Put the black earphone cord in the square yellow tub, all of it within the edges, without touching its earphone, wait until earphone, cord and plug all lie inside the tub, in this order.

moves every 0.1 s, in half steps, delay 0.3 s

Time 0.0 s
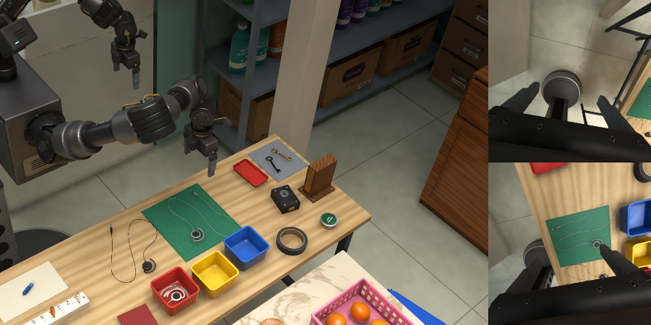C544 R503866619500600500564500423110e471779568 L436860710500600500564500423110e374762720

hold
R500496500 L500498500
R500490500e500490500 L500490500e500490500
R500480500e500480500 L498480501e500478500
R498470501e502470499 L498470501e500468500
R498462501e500462500 L498462501e500462500
R500454500e498456501 L500454500e498458501
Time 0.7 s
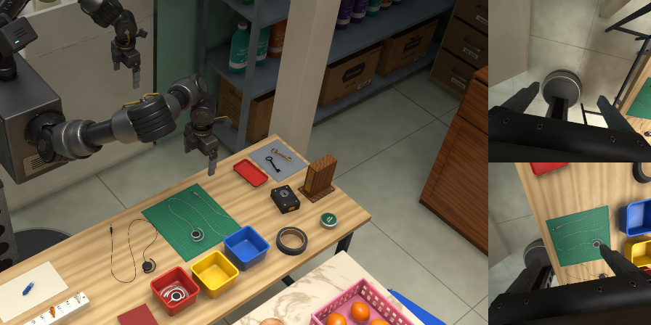C544 R503865619500600500564500423110e471778568 L436859710500600500564500423110e374761719

R500446500e496454499 L500446500e496456499
R498450501e498456501 L500450500e497456499
R498460501e500458500 L498460501e500460500
R500462500e500458500 L500462500e500460500
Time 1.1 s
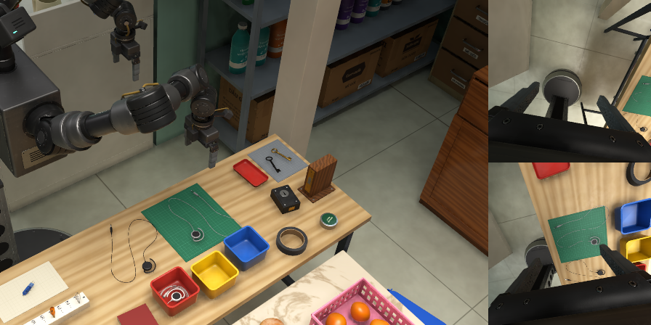C544 R503856619500600500564500423110e471770568 L436849710500600500564500423110e374753719

R502460499e500458500 L500458500e500458500
R500456500e500458500 L500456500e500458500
R498460501e502460499 L500460500e500460500
R498458501e500460500 L500460500e500458500
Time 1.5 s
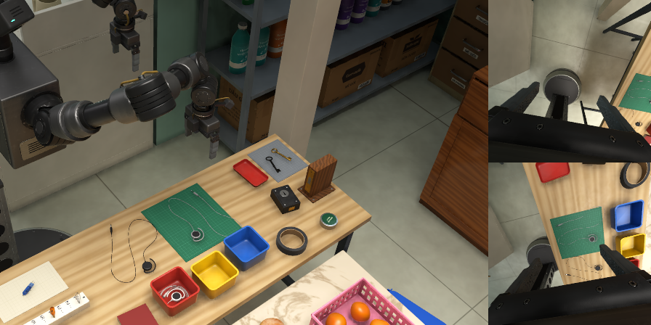C544 R503846619500600500564500423110e470760568 L436840710500600500564500423110e373743719

R500460500e500460500 L498462501e500460500
R500458500e500458500 L500458500e500458500
R500458500e500458500 L500456500e500458500
R500456500e500458500 L500456500e500458500
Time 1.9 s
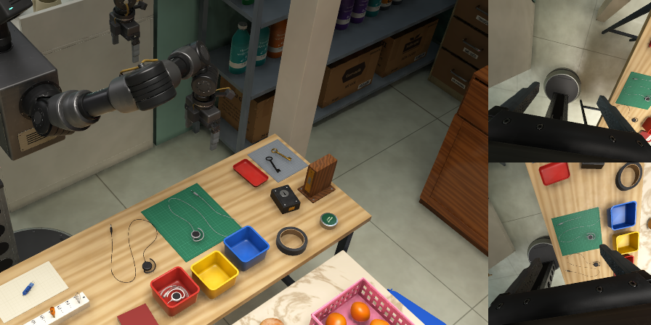C544 R503837619500600500564500423110e470751568 L436831710500600500564500423110e373734719

R500460500e500460500 L498460501e500460500
R498462501e500460500 L498462501e500460500
R498462501e500460500 L500462500e500460500
R500458500e500460500 L500458500e500460500
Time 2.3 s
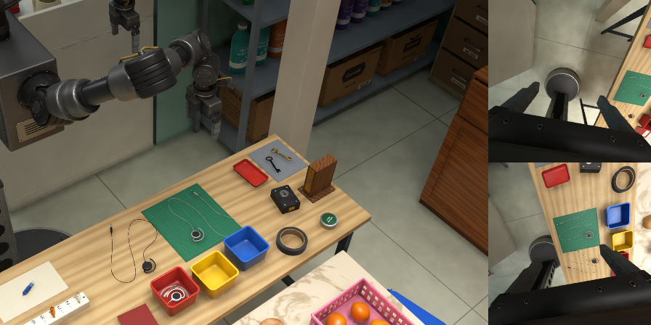C544 R503828619500600500564500423110e470742568 L436821710500600500564500423110e373725719

R500458500e500460500 L500458500e500460500
R500460500e500460500 L500460500e500460500
R500460500e500460500 L500462500e500460500
R500460500e500460500 L498462501e500460500
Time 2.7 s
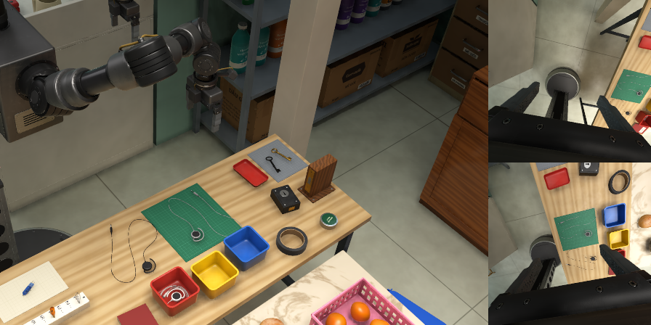C544 R503819619500600500564500423110e470733568 L436813710500600500564500423110e373716719

R498466501e502462499 L498466501e503462501
R498474501e506468500 L500474500e505466503
R500484500e504480501 L500484500e505478503
hold
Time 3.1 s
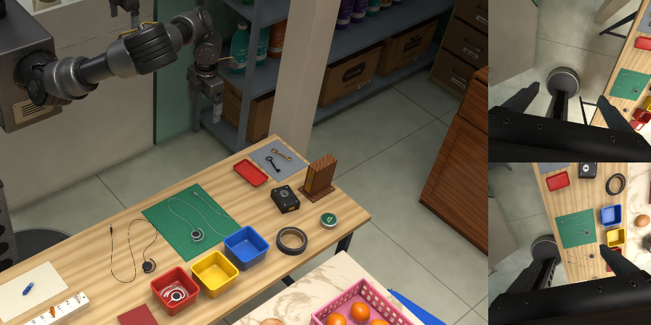C544 R503810619500600500564500423110e470725568 L436804710500600500564500423110e373708719

hold
hold
hold
hold
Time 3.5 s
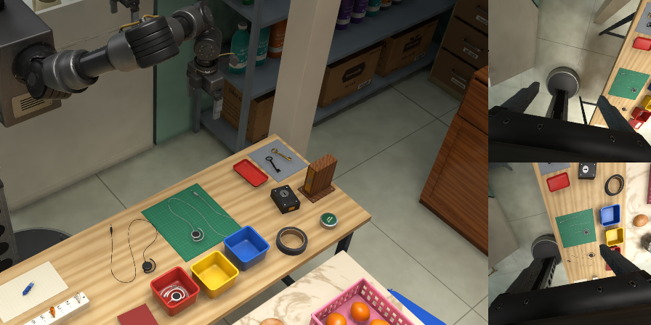C544 R503808619500600500564500423110e471720568 L436802710500600500564500423110e374703720

R496508480500496500460
R494522456500492500460
R491540423500486500460
R485554400500480500460
R477566392500476500460e478554409
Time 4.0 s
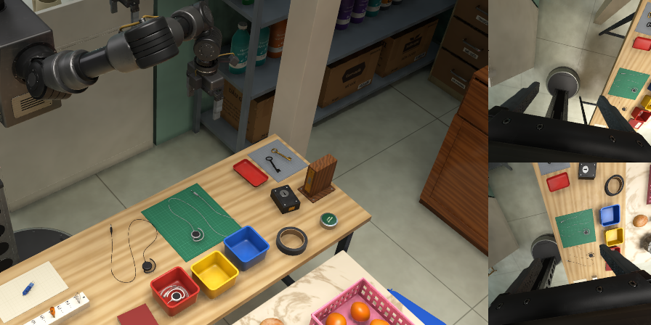C544 R503808618500600500565500424110e471721566 L436802710500600500564500423110e374703720

R471572394500476500460e470556411
R466576404500476500470e465548423
R459582414497474499500e464544432
R451588423497472499500e467546441
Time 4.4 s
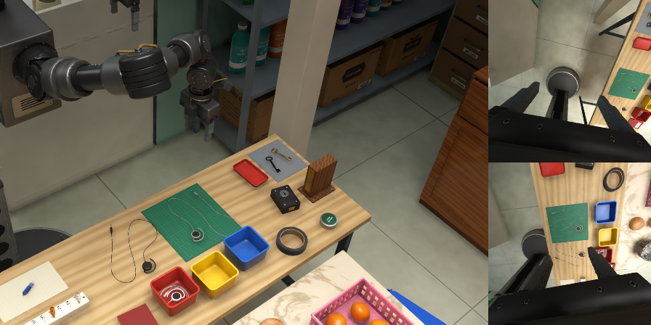C544 R500820598500600500575500434060e468731548 L436801710500600500564500423110e374703720

R443594432498470501500e471540453
R437596446498470501500
R429600461500470500500
R422600478500470500500
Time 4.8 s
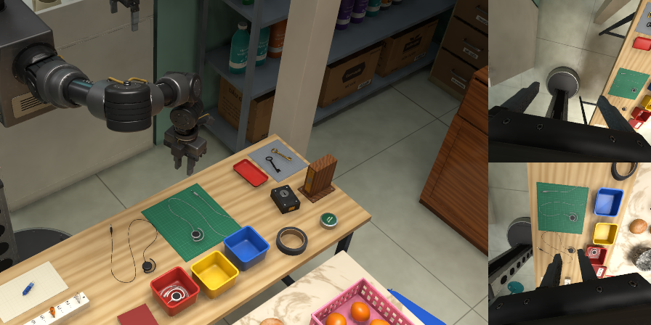C544 R491838579500600500586500450030e460742532 L436802710500600500564500423110e374703720

R420596493498470501500
R418596507498468501500
R418594519500468500500
R417592530500468500500
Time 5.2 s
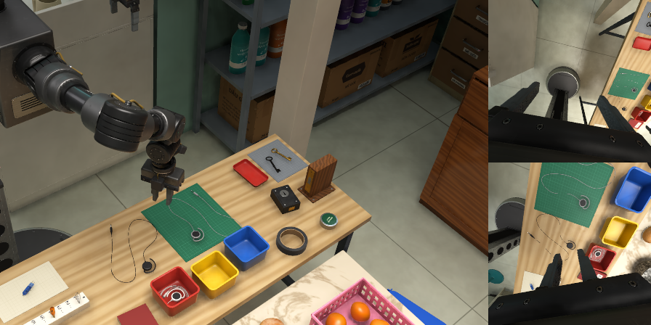C544 R476860570500600501596500471030e458750527 L436801710500600500564500423110e374703720

R416592539500468500500
R421588548499468498500
R422588554499468498500
R433588553500476500500
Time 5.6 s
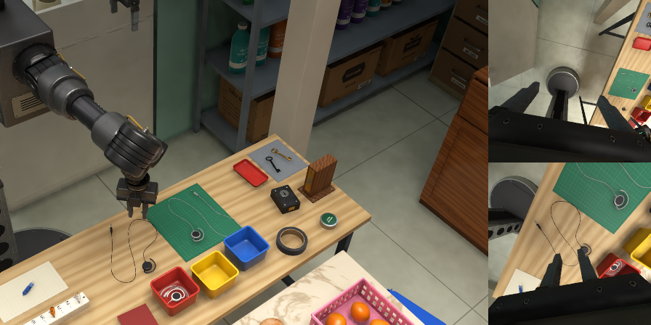C544 R458881574499600500600501495030e464770527 L436801710500600500564500423110e374703720

R445586546500486500500
R462570533500492500500
R483544514
R495522504
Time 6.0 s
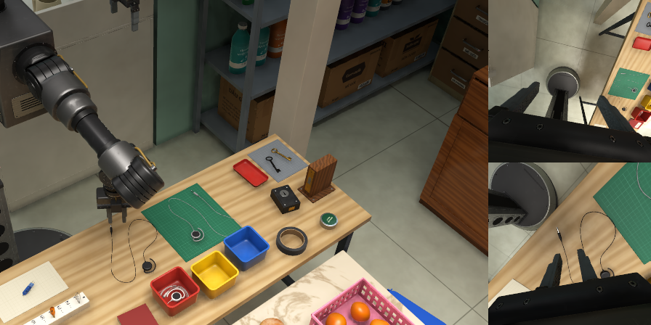C544 R442901584500600500599500517030e466802532 L436801710500600500564500423110e374703720

R499506503
hold
hold
R500500500500500500492
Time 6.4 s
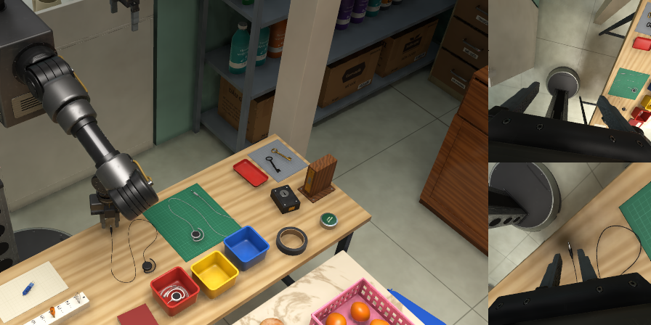C544 R437912589500600500598500521030e462815535 L436801710500600500564500423110e374703720

R500504500500502500500
R501508502
R501510502500502500500
R501512502500504500500
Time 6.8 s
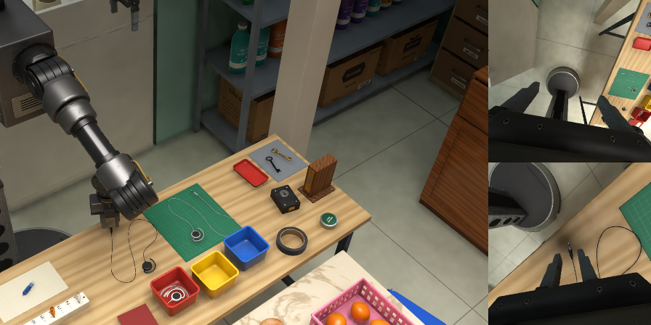C544 R437912589500600500598500520030e462815535 L436801710500600500564500423110e374703720

R501512502500504500500
R501510502
R501510502
R500510500
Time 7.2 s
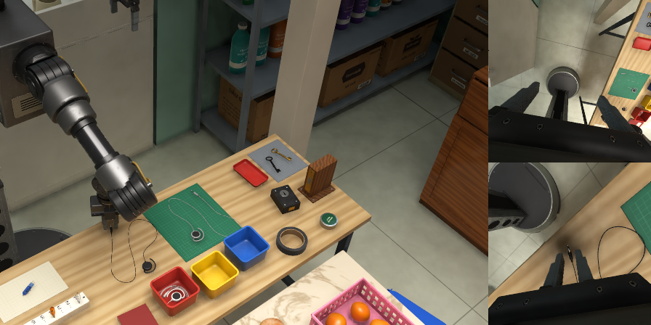C544 R437915589500600500598500518022e462816536 L436801710500600500564500423110e374703720

R500510500
R500510500
R500500500
hold
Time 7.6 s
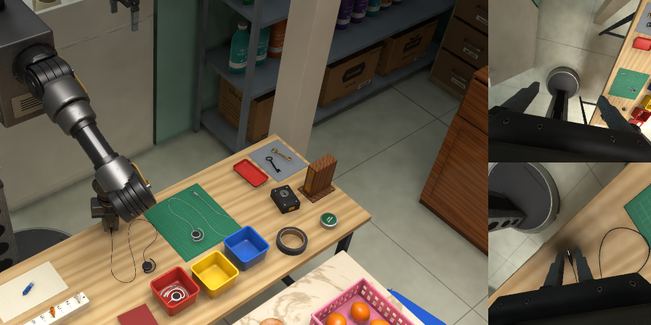C544 R437917589500600500598500517022e461818536 L436801710500600500564500423110e374703720

hold
hold
hold
hold
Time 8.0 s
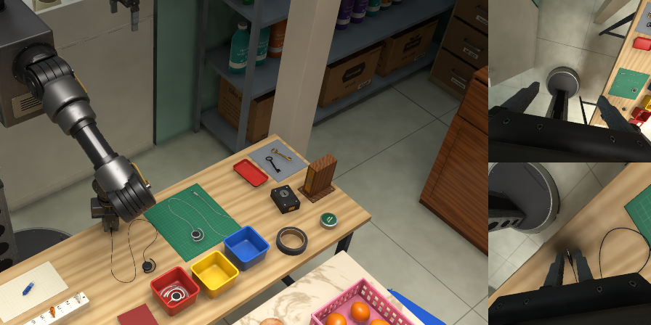C544 R437917590500600500598500517022e461818536 L436802710500600500564500423110e374703720

R500498500
R500498500500500500478
hold
R498498501
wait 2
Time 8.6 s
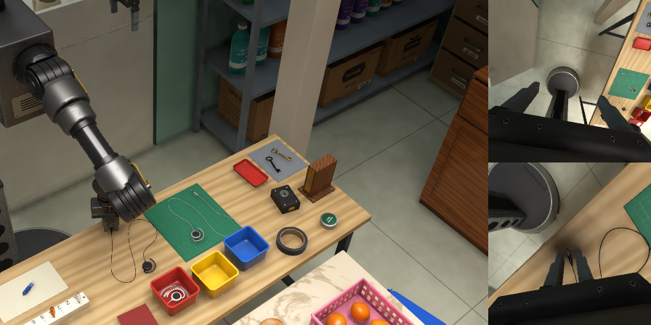C544 R437917589500600500598500517021e461818536 L436801710500600500564500423110e374703720

hold
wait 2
R512476490500492500500
R524450476500482500500
R544420453500460500500
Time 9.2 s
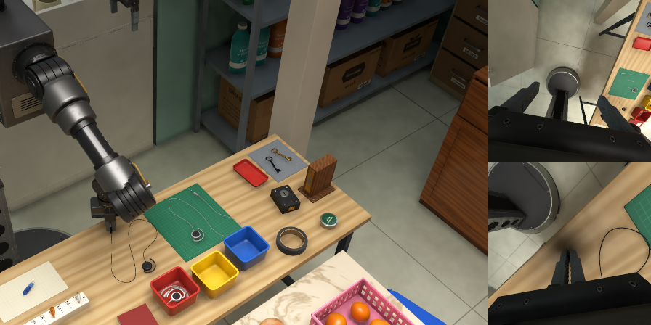C544 R437917590500600500598500517006e461818536 L436801710500600500564500423110e374703720

R561400433500442500500
R570388423500432500500
R570384422501428502500
R567378425501426502500
